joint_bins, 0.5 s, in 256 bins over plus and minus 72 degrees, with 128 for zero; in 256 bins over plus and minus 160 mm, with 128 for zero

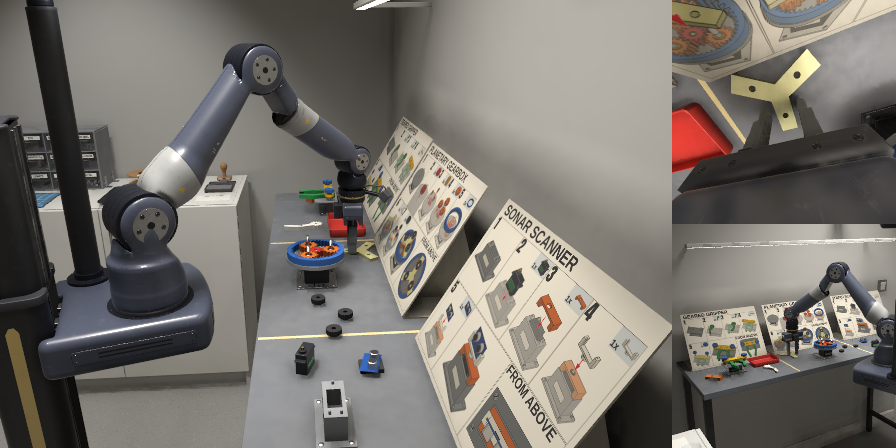R joints -17 50 76 0 55 36, 552 150 21, -1 0 -100, -33 -94 0, 38. Torso joints 513. Base. Camera 71 -1026 529, 33 88 -33, 94 -35 -1

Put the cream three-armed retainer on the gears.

128 129 128 128 127 128 35 128 128 128 128
